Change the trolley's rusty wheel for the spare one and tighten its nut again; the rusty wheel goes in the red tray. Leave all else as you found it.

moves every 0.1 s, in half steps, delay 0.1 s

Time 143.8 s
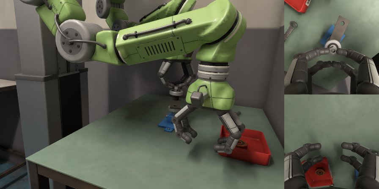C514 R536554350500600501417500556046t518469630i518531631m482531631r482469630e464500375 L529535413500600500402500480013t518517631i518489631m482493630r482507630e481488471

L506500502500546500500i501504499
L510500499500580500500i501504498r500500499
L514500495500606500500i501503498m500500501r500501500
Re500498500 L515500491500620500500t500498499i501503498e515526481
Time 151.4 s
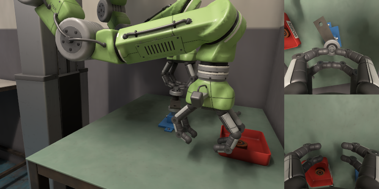C514 R536554350500600500417500556046t518469630i518531631m482531631r482469630e464499375 L533536411500600500429500571012t518514631i518486630m482494626r482506627e484492468

L501500482500622500500t501495497i500508496m500499500r500501500e511504485
L497500482500620500500t501497498i500506497m500497501r500502501e509500488
L493500482500622500500i500505498m500496502r500502502e505498490
Re500498500 L489500483500622498500t500498499i500504498r500503502e505504490
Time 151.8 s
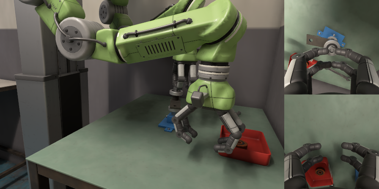C514 R536554350500600501417500556046t518469630i518531631m482531631r482469630e464499375 L534536407500600500509500600012t519515631i518486631m482493627r482507628e487494464

L485500485500622498500i500503499m500497502e500504494
L483500489500622500500t500498499r500503501e498504498
L480500493500620500500m500498501e496500502
L478500497500620500500r500501500e494502506
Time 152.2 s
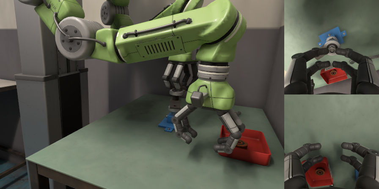C514 R536554350500600501417500556046t518469630i518531631m482531631r482469630e464499375 L532536404500600500583500556013t519515631i518486631m482490629r482510629e487495463

L478500503500622500500t500496498i500505498m500501499r500498499e491502510
L478500507500622500500t500495498i500507497m500503498r500496498e489502511
L479500511498620500500m500504498e489500513
L481500513498620500500t500494497i500507496r500497498e489500515
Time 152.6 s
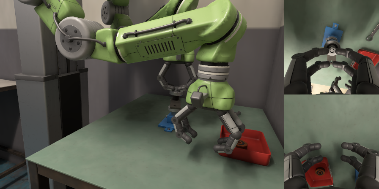C514 R536554350500600501417500556046t518469630i518531631m482531631r482469630e464499375 L528536403500600500596500472013t519515631i518486631m482490629r482509629e486495464

L485500517500620500500t499495497r500499499e489500515
L489500519500618500500t499495498i500506497e491498516
L493500518500600500500t500496498i500505498m500499501r500501501
L495500514500576500500
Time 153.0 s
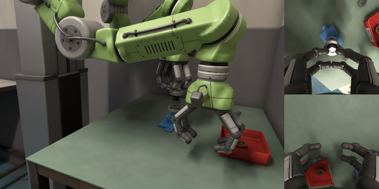C514 R536554350500600501417500556046t518469630i518531631m482531631r482469630e464498375 L525536406500600500532500405013t518515631i518487630m482492628r482507627e483495468

L497500510500542500500i500504498m500498501r500502501
Lt500497499r500502501
L498500502500502500500i500503499m500498501r500502501
hold
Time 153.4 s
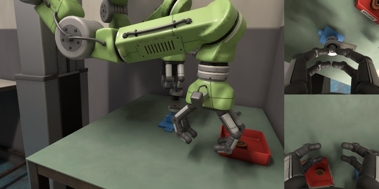C514 R536554350500600501417500556046t518469630i518531631m482531631r482469630e464498375 L524536408500600500506500400013t519516631i518487631m482491629r482509628e483496469

Lt500497499m500499500
Lt500499500i500501500m500501500r500499500
L500500502500498500500t500501500i500500499m500500499r500500499
L500500500500496500500t500502500i500499500m500499500r500501500
L500500500500490500500t500502500i500498500m500498500r500502500
L500498496500472500500t500503500i500497500m500497500r500503500
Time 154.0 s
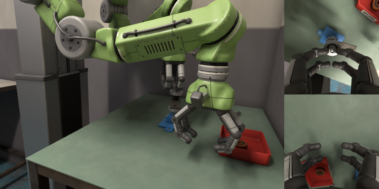C514 R536554350500600501417500556046t518469630i518531631m482531631r482469630e464498375 L524536408500600500508500400016t519517631i518485631m482490629r482510629e483496468

L500498494500450500500t500503500i500495500m500494501r500507501
Re502514500 L503498488500422500500t500502500i500497500m500494501r500507501
L505500486500400500500t500500499m500494501
L509498486500388500500r500503501
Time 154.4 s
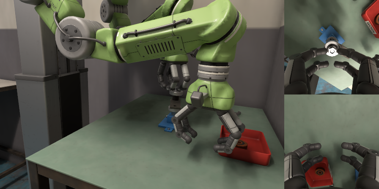C514 R536554350500600500417500556046t518469630i518531631m482531631r482469630e464500375 L525536406500600500550500413023t519520631i518481631m482484630r482516630e484493467

L513498491500386498500r500502501
L514498495500386498500
L514498497498386500500
L514498499498386500500
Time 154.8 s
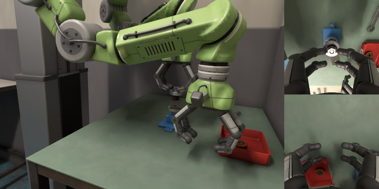C514 R536554350500600501417500556046t518469630i518531631m482531631r482469630e464500375 L528536404500600500598500478022t519520630i518481631m482481630r482519631e485488465

L516500503500386500500
L516500507500388500500
L513500511500386500500
L509498515500386498500
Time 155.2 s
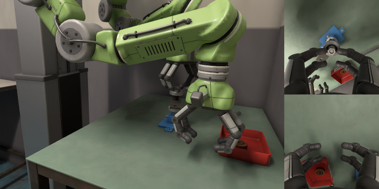C514 R536554350500600501417500556046t518469630i518531631m482531631r482469630e464500375 L531536404500600500588500548022t519520630i518481631m482481630r482519631e486485465

L507498516500386498500
L505498516500386500500
L503500518500386500500
L497500518500386500500
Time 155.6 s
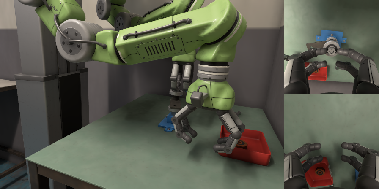C514 R536554350500600501417500556046t518469630i518531631m482531631r482469630e464500375 L534536407500600500514500599022t519520630i518481631m482481630r482519631e485480467

L495498518500386500500
L491498518500386500500
L487500515500386500500
L485500513500386500500
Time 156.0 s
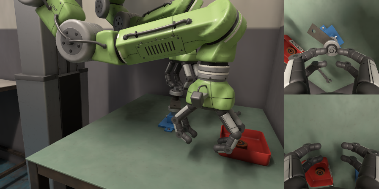C514 R536554350500600501417500556046t518469630i518531631m482531631r482469630e464500375 L533536410500600500445500584022t519520630i518481631m482481630r482519631e483480469

L483498509500386500500
L482498507500386500500
L480500503500386500500
L480500499500384500500
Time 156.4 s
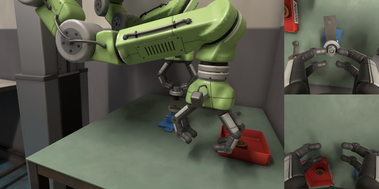C514 R536554350500600501417500556046t518469630i518531631m482531631r482469630e464500375 L530536412500600500401500517022t519520630i518481631m482481630r482519631e481481471

L482500497500390500500
L486498495500408500500
L488498495500428500500
L492498498500460500500
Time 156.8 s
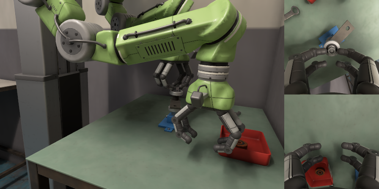C514 R536554350500600501417500556046t518469630i518531631m482531631r482469630e464500375 L527536412500600500418500443022t519520630i518481631m482481630r482519631e480481473

L496500500500486500500
hold
hold
L498498502500500500500
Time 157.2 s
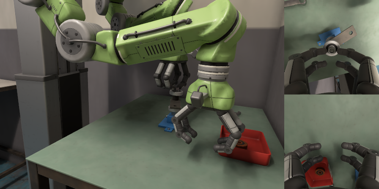C514 R536554350500600500417500556046t518469630i518531631m482531631r482469630e464500375 L526536411500600500429500429022t519520630i518481631m482481630r482519631e480481473

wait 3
L500500500500502500500t500494500i500505500m500504500r500495500e502508498
Re500502500 L500500500500506500500e502516496
L502498502500522500500i500505500m500504501r500495500
L504498506500540500500t500501500i500501499m500500501r500499500
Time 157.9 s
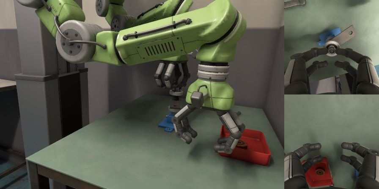C514 R536554350500600500417500556046t518469630i518531631m482531631r482469630e464500375 L526536411499600500427500432015t519515631i518484631m482484630r482515631e480482472

L508500506500570500500t500495496i500511493m500509495r500490494
L512500507500598500500t500488491i500520486m500519487r500481487
L516498505500612500500t500484490i500524483m500522484r500478484
L516498501500614500500t500487492i500522486m500513492r500488492
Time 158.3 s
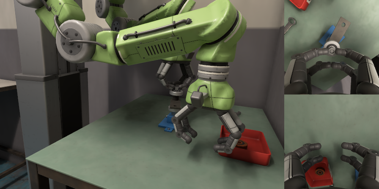C514 R536554350500600500417500556046t518469630i518531631m482531631r482469630e464500375 L528536412499600500402499481013t519515629i518486630m482493625r482505625e481485472

L514498497500614500500t500486493i500521488m500511495r500489495
L512498495498614500500t499488494i500519490m500509497r500491497
L511498491498614500500t499490495i500516492m500506498r500494498
L509500488500614498500t499493496i500513493m500503499r500497499
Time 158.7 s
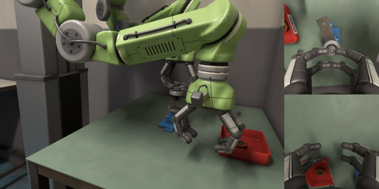C514 R536554350500600500417500556046t518469630i518531631m482531631r482469630e464500375 L532536411499600500420500560012t518514630i518486631m482493627r482505626e483489469

L507500486500614498500t500495497i500510495m500501500r500501500
L503500484500614500500t501496498i500508496m500499501r500502501
L499500484500614500500t501497498i500506497m500497501r500503501
L495500484500616500500t500498499i500505498m500496501r500503502
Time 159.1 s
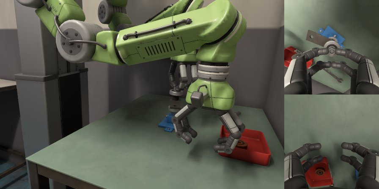C514 R536554350500600500417500556046t518469630i518531631m482531631r482469630e464500375 L534536408500600500489500599012t518514631i518486631m482492628r482507627e486492466

L491500485500614500500t500498499i500504498m500496501r500503502
L489500487500614500500t500498499m500497501r500503501e502506492
L487500489500614500500r500502501e500500496
L482500491500614500500t500497498i500505498m500501500r500500499e498500498
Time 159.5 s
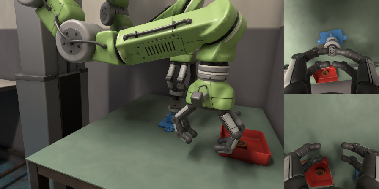C514 R536554350500600501417500556046t518469630i518531631m482531631r482469630e464500375 L532536404500600500574500568013t519515631i518486631m482488629r482510629e487494463

L482500495500614500500t500495498i500507497m500503499r500497499e496502502
Re502498500 L480500497498614500500t500494497i500508496m500505498r500496498e494504504
L480500501498614500500i500508496r500496498e492502508
L480500505500614500500e491498510
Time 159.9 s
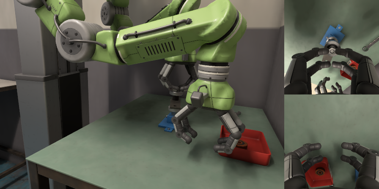C514 R536554350500600501417500556046t518469630i518531631m482531631r482469630e464500375 L529536403500600500600500492013t519515630i518487631m482492628r482507628e486495464

L481498509500614498500t500495498i500507497m500499500r500499500e491498512
L483500511500614500500t500496498i500506498r500501501e489500513
L485500515500614500500i500505498m500498501r500502501e491502514
L489500515500610500500t500497498i500504498m500498501e491502514
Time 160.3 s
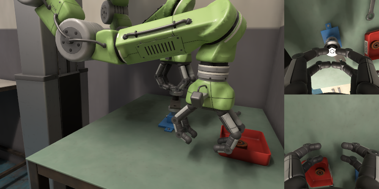C514 R536554350500600501417500556046t518469630i518531631m482531631r482469630e464499375 L526536405500600500569500428013t519515631i518486631m482491628r482507628e484495466

L493500516500594500500m500498501r500502501e493502512
L495500512500572500500t500497499m500498501r500502501e496504508
L496500508500540500500m500499500r500501500e498506504
Lt500496498i500506498m500501500r500499500
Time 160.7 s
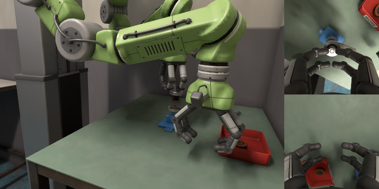C514 R536554350500600501417500556046t518469630i518531631m482531631r482469630e464500375 L525536407500600500515500401013t519515631i518486631m482489629r482509629e483495468

Lt500495497i500506497m500502499r500498499
Li500507497m500503499
Lt500496498i500505497m500501499
Lt500499499i500502499m500499500r500501500
L498498500500498500500t500501500i500499500
L498498500500496500500t500502500m500497501r500503501
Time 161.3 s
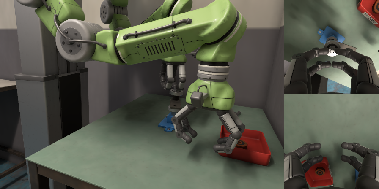C514 R536554350500600501417500556046t518469630i518531631m482531631r482469630e464500375 L525536407500600500513500401013t519515630i518486631m482491628r482508628e483496468

L498498498498490500500t500502500i500498500m500496501r500503501
L500500496498470500500t500503500i500498500m500496501r500504501
L500500494500448500500t500503500i500496500m500495500r500505500
L505500490500418500500i500496500m500496500r500505500
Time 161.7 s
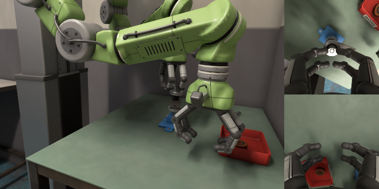C514 R536554350500600500417500556046t518469630i518531631m482531631r482469630e464500375 L525536407500600500528500404019t519519630i518484631m482487629r482512629e483495468

L507498486500394500500t500501500m500496501r500505501
L511498487500382500500i500499499r500504501
L513498491500380500500t500499500m500497501r500503501
L516498495500378498500m500498501r500502501
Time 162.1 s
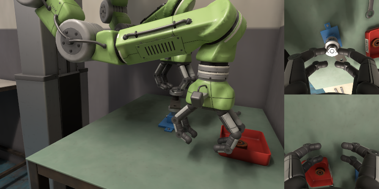C514 R536554350500600501417500556046t518469630i518531631m482531631r482469630e464500375 L527536404499600500586500450023t519520630i518481631m482483630r482517630e485490466

L516498499500380498500r500502501
L516498503500380500500e504484496
L516498507500380500500e504490498
L516498509500380500500e502496500
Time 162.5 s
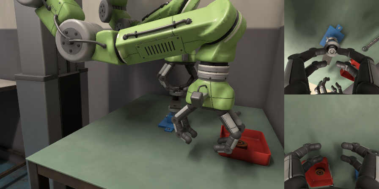C514 R536554350500600501417500556046t518469630i518531631m482531631r482469630e464500375 L530536404500600500597500523022t519519630i518481630m482481630r482519630e485487465

L511500513500380498500e500500502
L509500517500380498500e498502506
L505498518500380500500e496502508
L501498520500380500500e495502510
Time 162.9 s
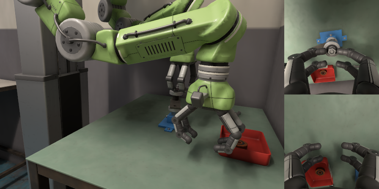C514 R536554350500600501417500556046t518469630i518531631m482531631r482469630e464499375 L533536406500600500535499594022t519519630i518481630m482481630r482519631e485486466

L497500520500380500500e493502512
L495500520500380500500e491502512
L491500518500378500500e489502513
L487500515500378500500e489502513
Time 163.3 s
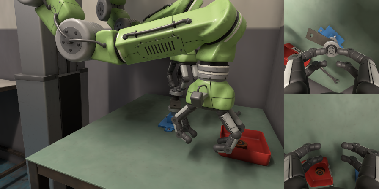C514 R536554350500600501417500556046t518469630i518531631m482531631r482469630e464500375 L533536410500600500451500587022t519519630i518481630m482481630r482519631e484486468

L483498513500380500500e489500513
L481498509500380500500e489500511
L480500505500380500500e491504510
L480500501500378500500e494504508
